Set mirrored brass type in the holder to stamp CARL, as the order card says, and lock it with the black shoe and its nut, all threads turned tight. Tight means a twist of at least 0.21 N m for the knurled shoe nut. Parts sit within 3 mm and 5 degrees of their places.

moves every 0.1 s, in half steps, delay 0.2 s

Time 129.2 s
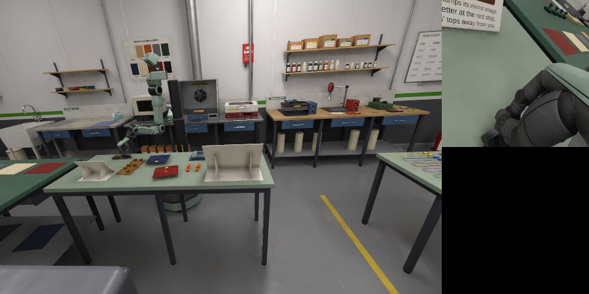C522 R258668655499600497411497454000t544555637i531552646m508554576r487552567e319634750

Rt491474507i492528508m500501509r500499506
Rt489466507i493529507m500499511r500497509
Rt490475505i494524503m500499509r500498508
Rt492487504i497509500
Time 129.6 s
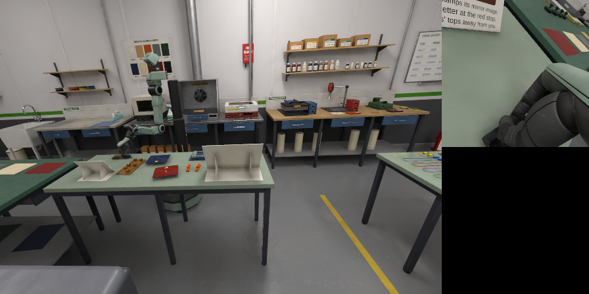C522 R258668655499600498411498454001t532544641i521573653m508554583r487550573e319634749

Rt494498503i498505499
Ri499501498
Rt498502502i499502498
hold
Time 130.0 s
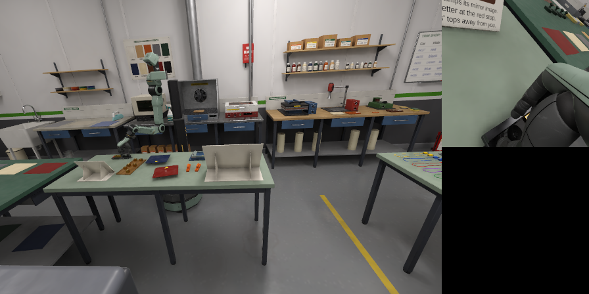C522 R258668655499600498411498454023t522525646i519583654m508552590r487548579e319634750

hold
Rt498502501i499500499
Rt498503501
Rt498503501
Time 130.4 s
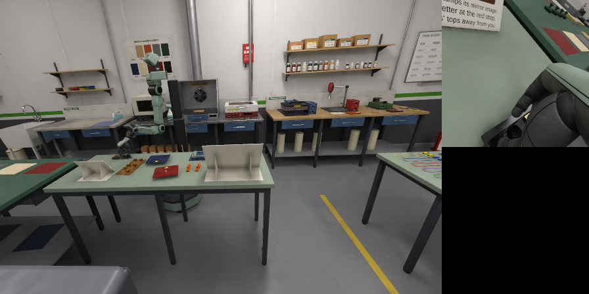C522 R258668655499600498411498454023t521526648i519585652m508552590r487548580e319634750

hold
Rt498503500
Rt498503500
hold
Rt498504500
R500502506504488499500t498504499
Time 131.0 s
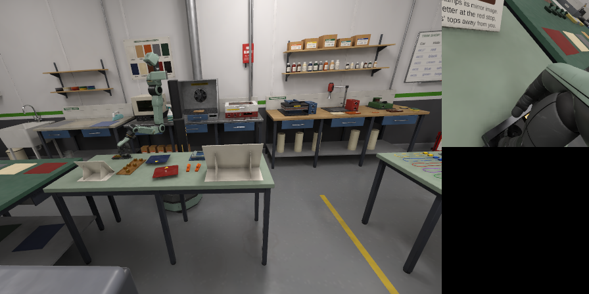C522 R258668655499600498411498454022t520528649i519584651m508552590r487548580e319634750

R504506516506470497500
R504508519503454497500
R502502511500444500500
R501500504500440500500t501498500
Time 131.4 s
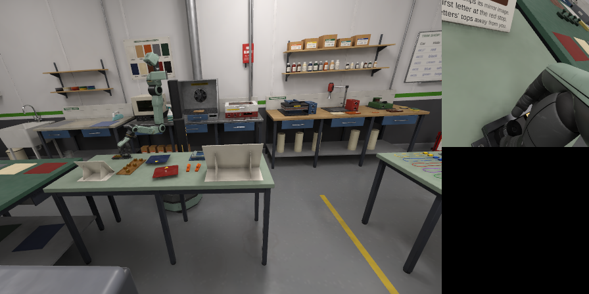C522 R259669657500600500419500441018t518531649i519584651m508552590r487548580e319635751

R500500500500440500500
R499500499499440499500
R499500499499440499500t501499500
R500500500499438499500t501499500
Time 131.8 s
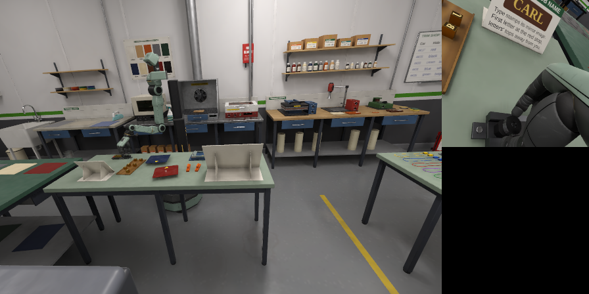C522 R259669658500600501454501411020t519530649i519584651m508552590r487548580e319635753

R500498500500438500500
R500498500500438500500
R500500500500442497500
R500500500501448499500
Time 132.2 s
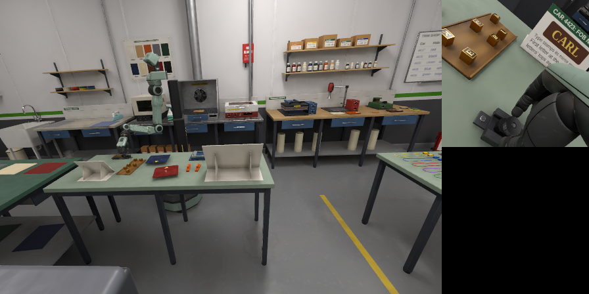C522 R259669658499600500500500400021t519529649i519584651m508552590r487548580e313634749

R499500501501466499500
hold
R500500500
R500500500500500500500
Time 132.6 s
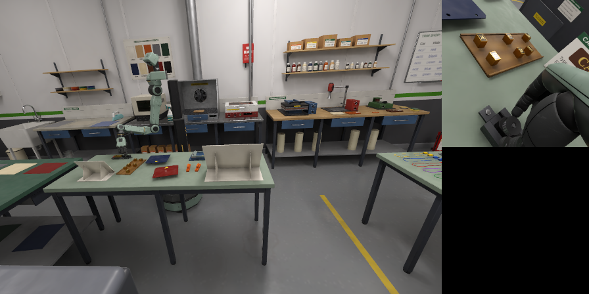C522 R259669658500600500531500405021t519529649i519584651m508552590r487548580e305632743

R500500500
Ri500495500
Rt500504500i500492500
Rt500507500i500491500
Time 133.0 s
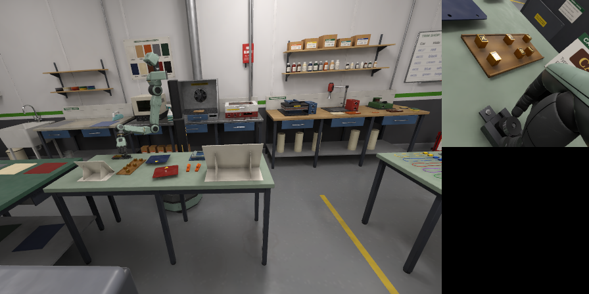C522 R259669658500600500532500405021t519529649i519584651m508552590r487548580e305632743

Rt500510500i500491500
Rt500505500i500494500
Rt501509497i502483495m500500498r500500499
Rt502522492i505471488m500499496r500500496
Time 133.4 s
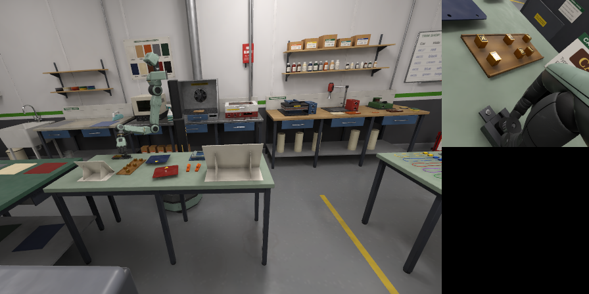C522 R259669658500600500532500405011t519535649i520577652m508552590r487548580e305632743

Rt503527489i506467485
Rt503529489i506467485m500500496r500500496
Rt504533487i507463483m500500496r500500497
Rt504533487i506463482m500500496r500500497
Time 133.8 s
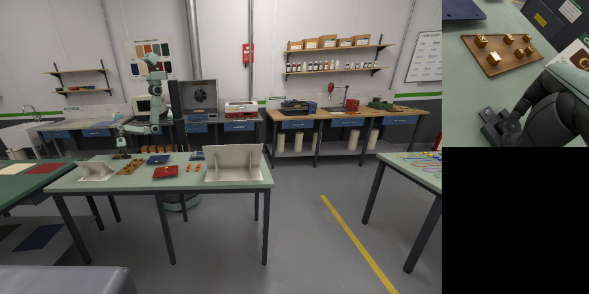C522 R259669658500600500532500405008t519535648i522574651m508552586r487548576e305632743

Rm500500496r500501497
R500498503500510500500i507463482m500500496r500501497
R500498503500522500500
R500498503500530500500m500500496r500501497
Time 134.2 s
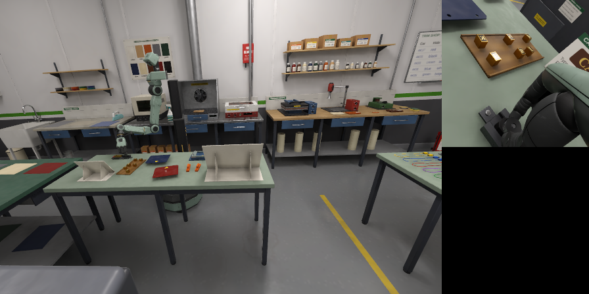C522 R259669658500600500531500405008t519535648i521573651m508552581r487549572e305632743

R499498501500534500500
R499498501501534501500
R497498503501536501500t511533487i507464483m500502499r500502498
R497498503499536501500
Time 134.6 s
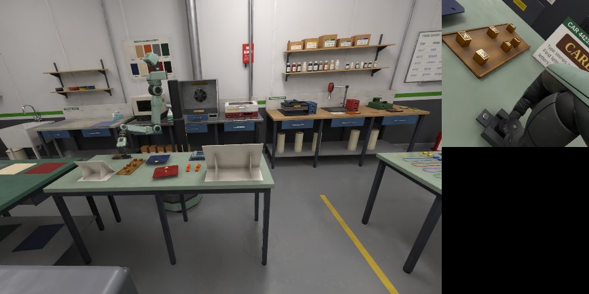C522 R259669658501600500509500400008t514536647i522573651m508552577r487550569e309633746

R496498504499536501500t514532488i506465484
R496498504501536501500
R494498503501534501500t518532488i506466484
R493498504500532503500
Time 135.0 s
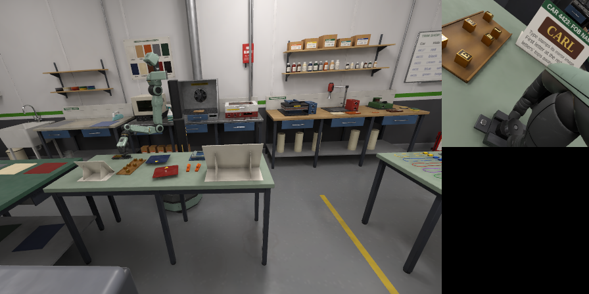C522 R260669658501600500483500401009t510536647i522573651m508554576r487552567e314634750

R493498504500532503500t521532488i505467485
R491498505501530501500t513533487i505467484
R488498508501526501500
R484498509500524503500t497526489i506466483
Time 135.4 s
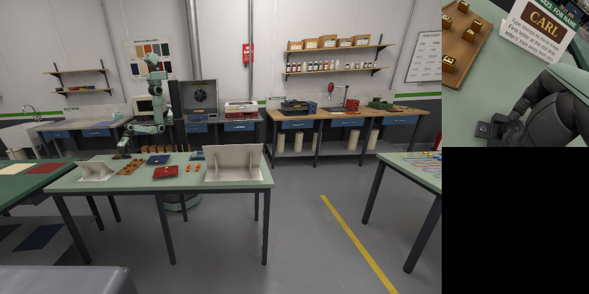C522 R261669657501600500462500407007t520537647i522572650m508554576r487552567e318635752

R486498511500524503500
R486498511500524503500
R484498512500522503500t497525490i504470485
R485498514501520501500t498523490i504472486
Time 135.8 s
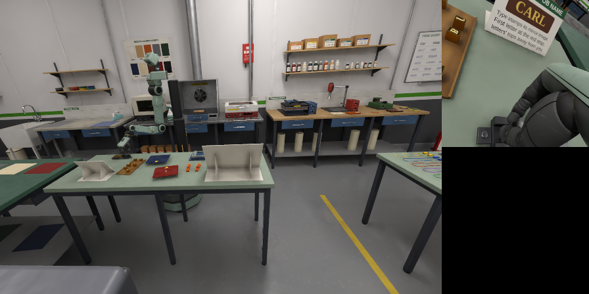C522 R261669657501600500447500415000t526542647i523567649m508554576r487552567e319635753

R484498515501516501500t498521492i503475488
R484498515500512503500t498519492i502477489
R484498515t498518493i502478490
Rt498517493i501479490
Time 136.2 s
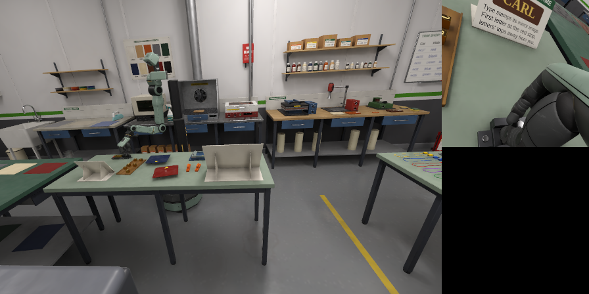C522 R261669656501600500438500422000t524541647i524566649m508554576r487552567e319635754

R486498511t497516494i499481491
R497500503500500500500
Ri495485492
Rt498519493i500479491
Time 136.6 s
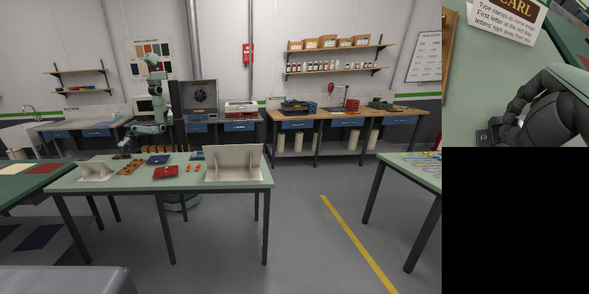C522 R261669657501600499436500423000t526542646i529563648m508554576r487552567e320635754

hold
hold
hold
hold
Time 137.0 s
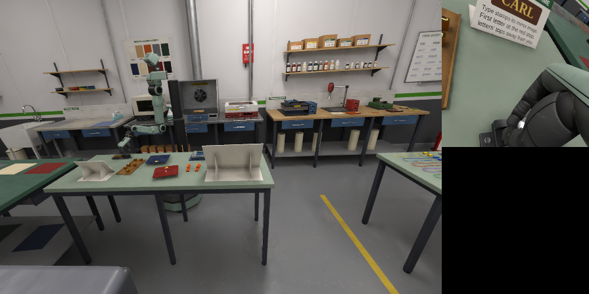C522 R262669656501600499437500423000t521541647i523562648m508554576r487552567e320635754

Rt501520493i504481491
Rt500511496i502491495m500500502r500498503
Rt499497500i499509500m500498508r500496508
Rt498488502i497520502m500499507r500495509
Rt497486502i496521502m499499509r500498508
Rt498489502i496520502m499500506r500501506
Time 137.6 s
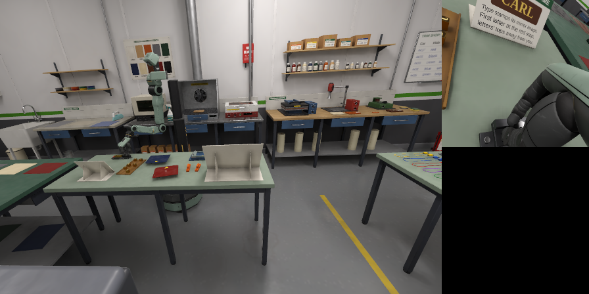C522 R261670656501600499437500423000t522540647i523566648m508553581r487549572e320635754

Rt500496500i499507500m500499504
Ri500499500m500500502
R503500497t500501500
hold
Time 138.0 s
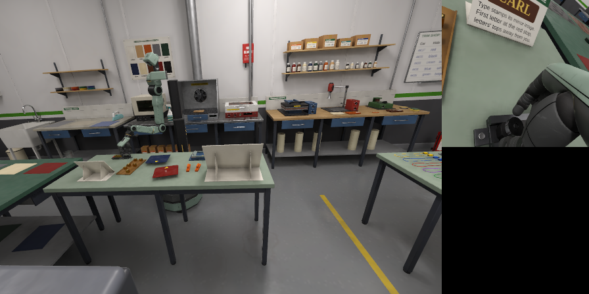C522 R260669658501600499436500423022t520528649i519587650m508552588r487549580e320635754

hold
hold
R496484504501500501500t500498500i500502500
R491466505t500494500i500505500
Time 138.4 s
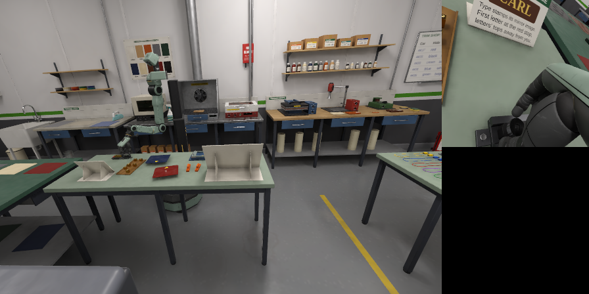C522 R260669657501600499436500423020t520529649i520584650m508552589r487549580e320635754

R496452501497498503500t500493500i500506500
R506446497491494503500
R522440488486488505500
R533438480481484507500
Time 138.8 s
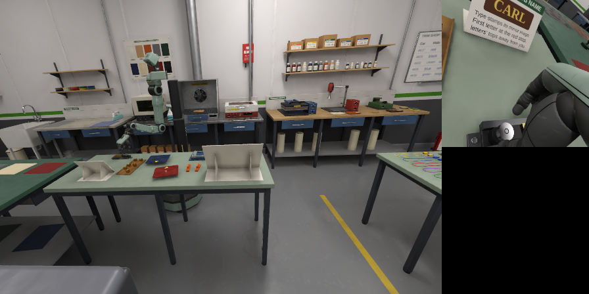C522 R259661658499600498437498422029t519523649i520589650m508552589r487549580e319635753

R545442469476480509500
R552450462473478512500
R556460461473478512500
R555470462476480512500
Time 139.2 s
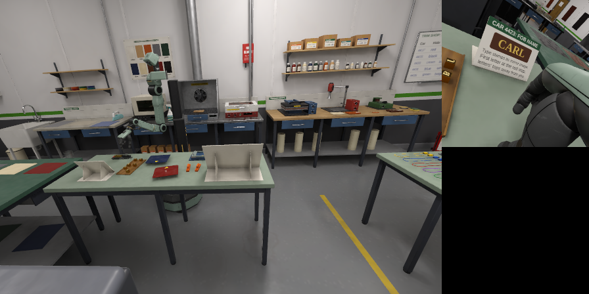C522 R267648651494598481449481416031t519522649i520591650m508552589r487549580e321635756

R549478465478482512500
R545484469480484511500
R539488471481486509500
R533494477484488507500
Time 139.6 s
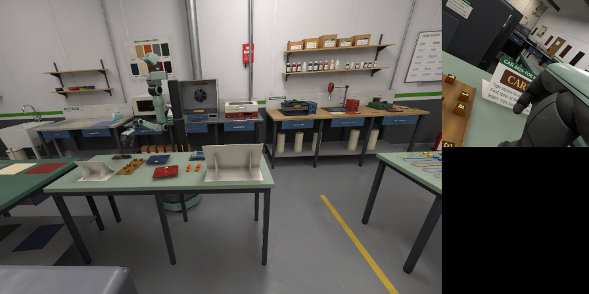C522 R279641642488592464464462415031t519522649i520591650m508552589r487549580e324635761

R526498481487490507500
R520498486490494507500
R510498493494496503500
R503500497
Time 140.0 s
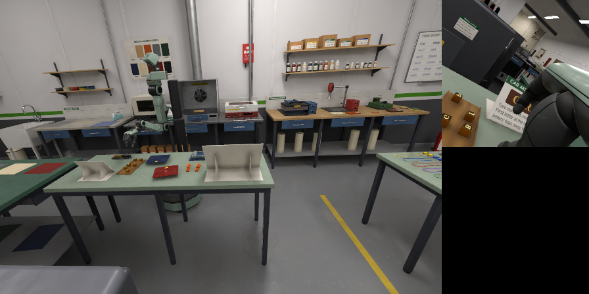C522 R285640637486587453474451417031t519522649i520591650m508552589r487549580e326635765

hold
hold
hold
hold
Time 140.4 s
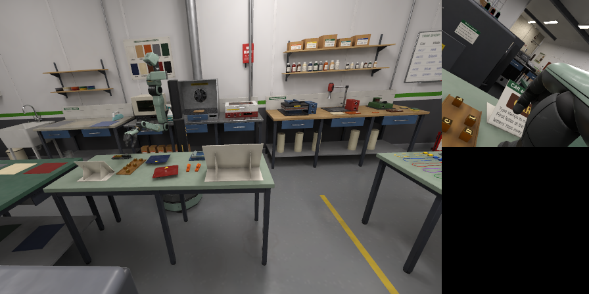C522 R286639636486586452475450417031t519522649i520591650m508552589r487549580e326635766

hold
hold
hold
hold
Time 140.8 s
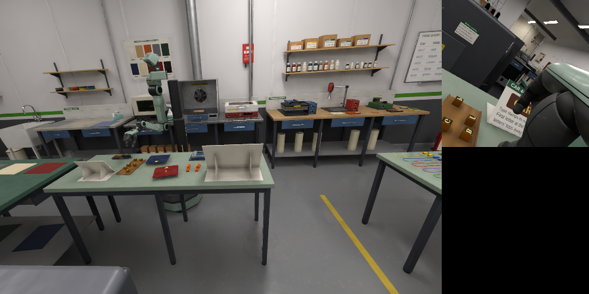C522 R286640636486586452475450417031t519522649i520591650m508552589r487549580e326635766

hold
hold
hold
hold
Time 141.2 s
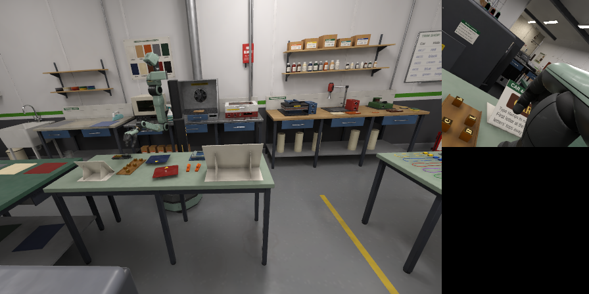C522 R286640636486586452475450417031t519522649i520591650m508552589r487549580e326635766

done
